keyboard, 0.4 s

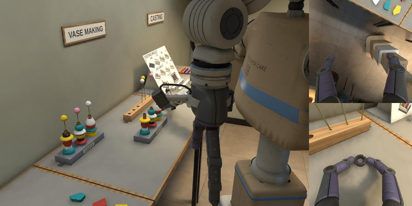R 41 627 1461, -43 57 70, 86 0 52, 29, tips 0 -23 146, 0 23 146. L 82 270 379, 0 100 0, -3 0 100, 126, tips 0 75 146, 0 -74 147. Base. Camera 640, 0 38 93, 100 1 0

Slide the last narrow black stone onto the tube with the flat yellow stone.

R> a1 r7 s2 x17 thumb 0 3 -1 index 0 -5 -2
